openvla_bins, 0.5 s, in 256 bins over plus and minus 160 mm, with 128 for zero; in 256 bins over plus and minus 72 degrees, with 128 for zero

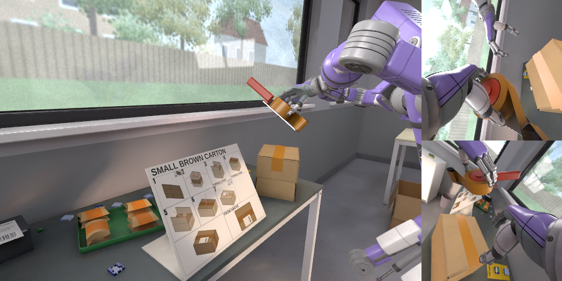R 393 -114 1165, -25 96 10, -85 -17 -49, 78, tips 15 1 124, 21 93 125, 4 93 126, -13 94 121. L 307 -132 960, -70 63 32, 2 47 -88, 96, tips 16 6 124, 21 -112 119, 4 -111 123, -13 -107 121. Base. Camera 477, 2 -98 -22

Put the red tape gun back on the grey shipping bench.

128 128 128 128 128 128 207 128 128 128 128 128 128 128 128 128 128 128 128 128 128 128 128 128 128 231 127 128 128 128 128 128 128 128 128 129 128 128 211 166 100
